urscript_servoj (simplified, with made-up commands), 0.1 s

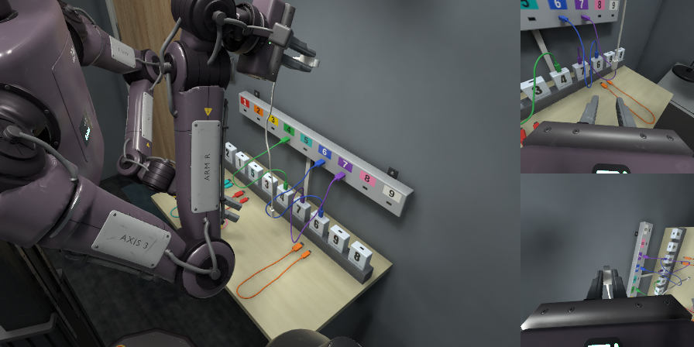R joints 39 2 -32 131 21 -106 77, 506 -29 554, 81 28 -51, -38 -40 -83, 15. L joints 41 45 -121 115 64 -37 -140, 388 66 129, 82 -34 -46, -38 -92 1, 32. Torso joints 947. Base. Camera 280 -587 796, 20 75 -63, 97 -26 0
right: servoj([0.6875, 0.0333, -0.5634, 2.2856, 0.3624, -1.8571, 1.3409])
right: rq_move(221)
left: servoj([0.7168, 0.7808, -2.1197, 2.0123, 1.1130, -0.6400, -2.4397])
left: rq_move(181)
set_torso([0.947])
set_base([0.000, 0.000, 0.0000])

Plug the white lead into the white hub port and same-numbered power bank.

right: servoj([0.6854, 0.0336, -0.5644, 2.2848, 0.3629, -1.8544, 1.3414])
right: rq_move(254)
left: servoj([0.8072, 0.7985, -2.0286, 2.0702, 0.8502, -0.8060, -2.2711])
set_base([0.000, 0.000, -0.0001])
